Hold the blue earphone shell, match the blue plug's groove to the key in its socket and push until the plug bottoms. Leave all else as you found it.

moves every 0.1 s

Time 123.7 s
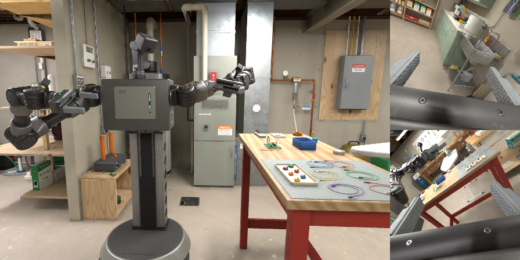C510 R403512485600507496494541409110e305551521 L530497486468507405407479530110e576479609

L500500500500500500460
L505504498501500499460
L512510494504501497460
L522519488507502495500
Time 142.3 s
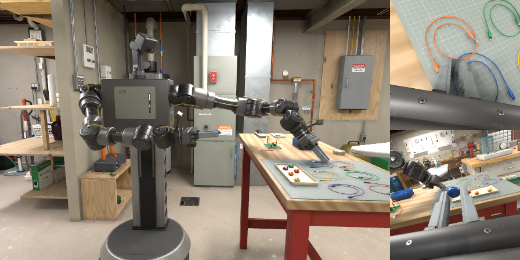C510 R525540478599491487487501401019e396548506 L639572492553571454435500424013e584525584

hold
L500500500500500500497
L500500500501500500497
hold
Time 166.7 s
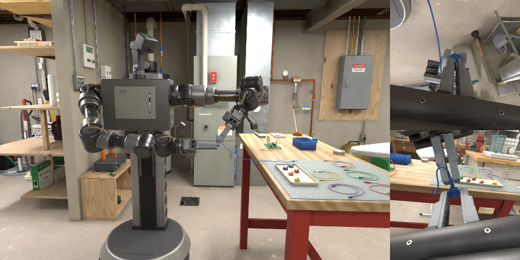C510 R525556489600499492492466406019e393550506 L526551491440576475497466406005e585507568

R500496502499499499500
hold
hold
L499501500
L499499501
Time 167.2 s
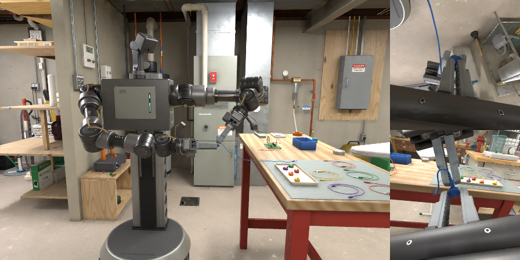C510 R525556489600499493493466406019e393550506 L526552491440576474497466406005e585507568

L499497501
L499497502
L499498501
hold
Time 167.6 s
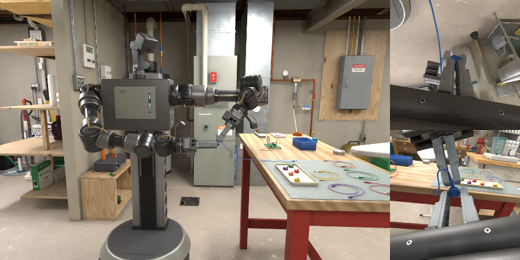C510 R525555490600498493493466406019e393550506 L526551491441577474497466406005e585507569

hold
R500501500500500500517
hold
hold
hold
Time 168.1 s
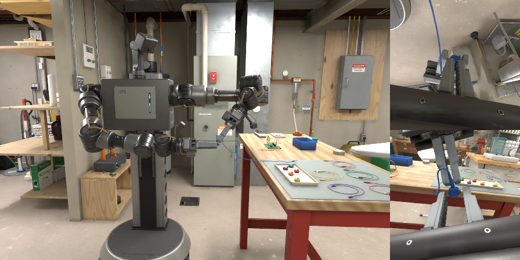C510 R525555490600498493493466406034e393550506 L526551491441576474497466406005e585507568

hold
hold
R493499500500500500514 L507498500499500499500
R482499501 L520495499498501498500
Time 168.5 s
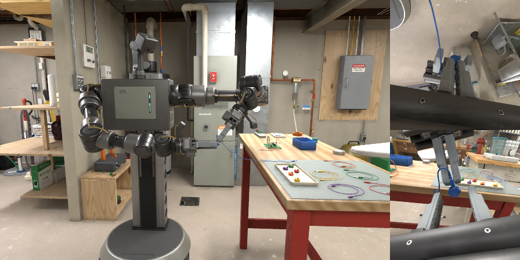C510 R524555490600498493493466406049e393550506 L527551491441577474497465406005e585507569

R468499501502502501500 L531491499494502495500
R457497500505503503500 L534489499489503491500
R450494499508505505500 L534489500485503488500e500515514
R448492498509507507500 L533488500484503487500
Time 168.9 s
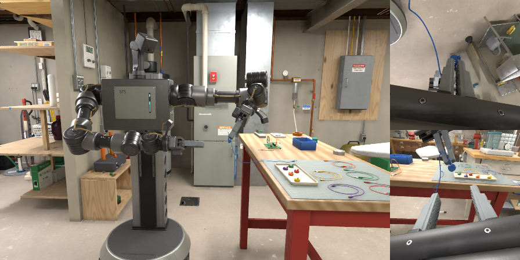C510 R509554490599503489490471405050e377552502 L540547491448578465490454412005e585510573

R449492497511508507500 L534489500484504487500
R453491497511508507500 L534489499484504487500
R460492497509506506500 L534490499484504487500
R471494498507505505500 L534490499484504487500
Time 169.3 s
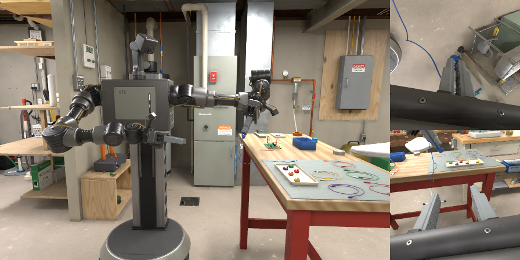C510 R490550489597514480482483403050e359549498 L553542491459577450476439425005e585516579

R482497499 L535492500485504486500e498510516
R493498500502501501500 L536494499487504485500e498506515
R498500499 L536497499488504484500e498506514
L537501498489505484500e498506514
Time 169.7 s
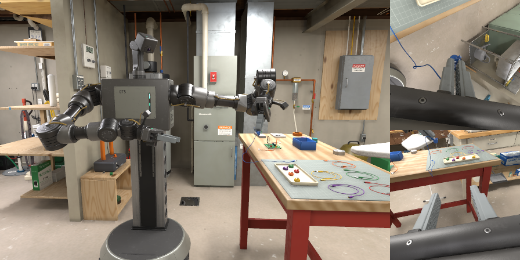C510 R485550489596517478480486403050e355547498 L568540490471573438458432440005e584519585

L537503498490505483500e498505513
L537505498491505482500
L537507498492505482500
L537510497493505481500
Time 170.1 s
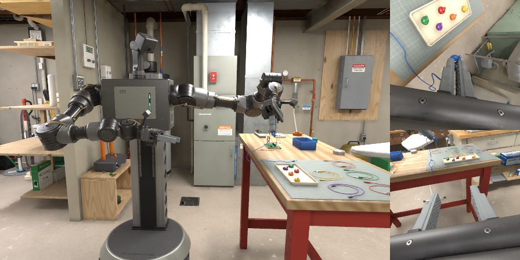C510 R485550489596517478480486403050e355546498 L583542489483570431438438452005e584521589

L537513497495505481500
L536514497496505480500
L536515497496504480500
L535517497497504480500e497511505
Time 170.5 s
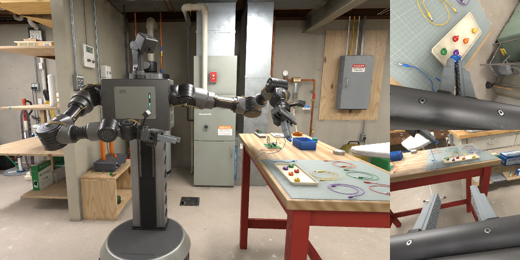C510 R485550489596517478480486403050e355546498 L598547488496568427420454461005e583523591

L535518497498504480500e497511503
L535518496498504480500e497513501
L535519496497504480500e496516502
L534520496497504480500
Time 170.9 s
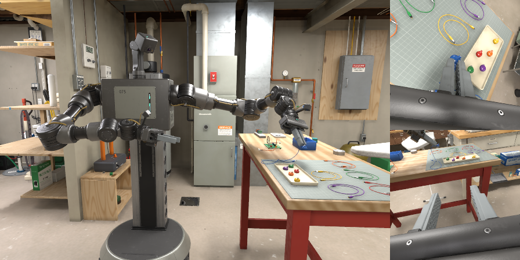C510 R485550489596517478480486403050e355547498 L612555487510565425408477467005e582528592

L530522497498503483500
L526524498498502487500
L519524499499501492500
L512521499499501496500
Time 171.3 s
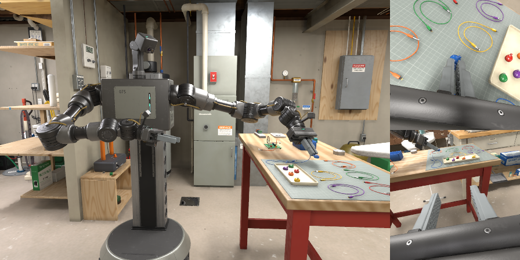C510 R485550489596517478480486403050e355546498 L623564486519561423405494471005e581531593

L506517499
L504515499
L503512500
L502506500
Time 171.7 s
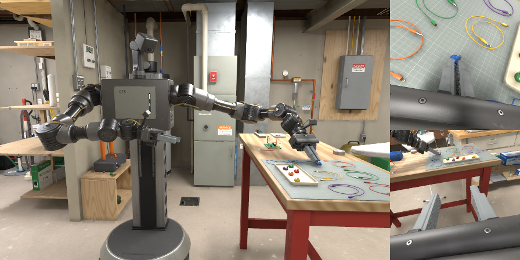C510 R485550489596517478480486403050e355546498 L625571485520560423404495472005e580533593

hold
hold
hold
hold
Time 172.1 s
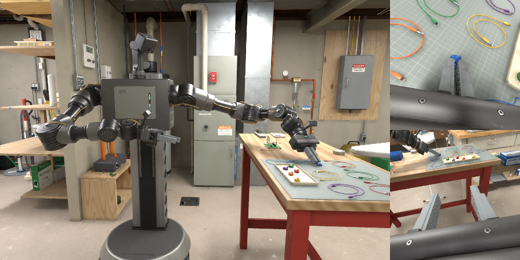C510 R485550489596517478480486403050e355546498 L625571485520560423404495471005e580533593

L499500500500500500519
hold
hold
L500499500
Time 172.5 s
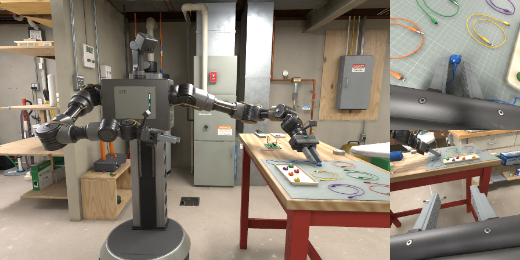C510 R485550489596517478480486403050e355546498 L625571485520560423404495471024e580533593

hold
hold
L499498501500500500526
L498487504
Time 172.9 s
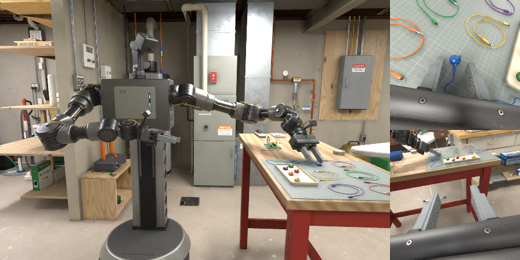C510 R485550489596517478480486403050e355546498 L625571486520560423404495471045e580533593

L496474508
L492461513
L488454515e500496507
L486452516e500499502
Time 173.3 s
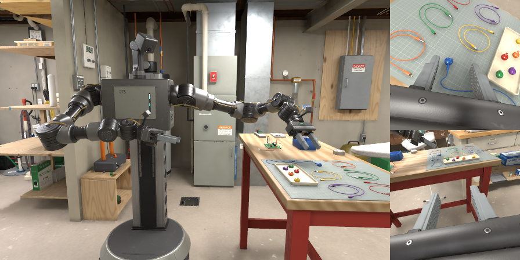C510 R485550489596517478480486403050e355547498 L622555491520560422404495471050e580531596

L486454515
L488463512
L491475508e502490502
L495487504e502491502
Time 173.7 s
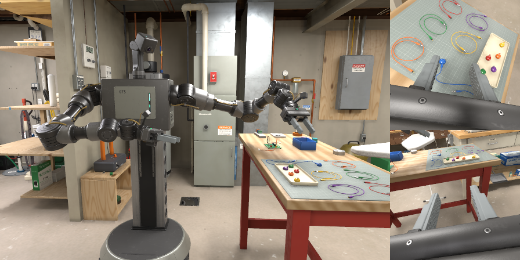C510 R485550489596517478480486403050e355546498 L618542495520560423404495471050e581529596

L498495501
hold
hold
hold
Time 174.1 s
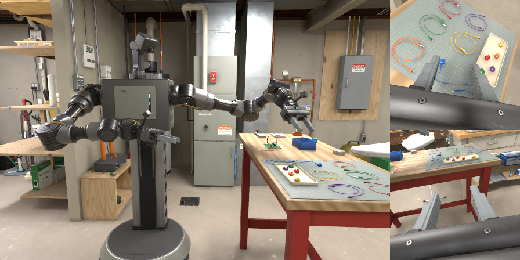C510 R485550489596517478480486403050e355546498 L617541495520560423404495471050e581528597

hold
hold
hold
hold
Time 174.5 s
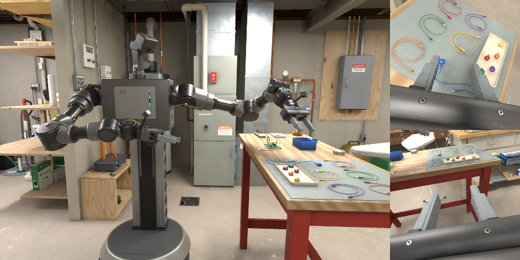C510 R485550489596517478480486403050e355546498 L617541495520560423404495471050e581528597

hold
hold
hold
hold
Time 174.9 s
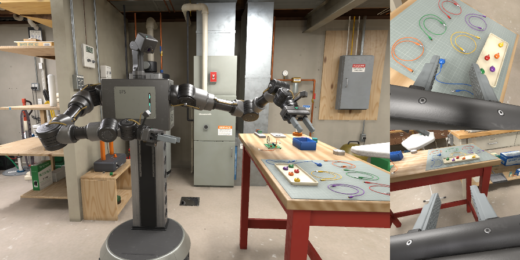C510 R485550489596517478480486403050e355546498 L617541495520560423404495471050e581528597

done
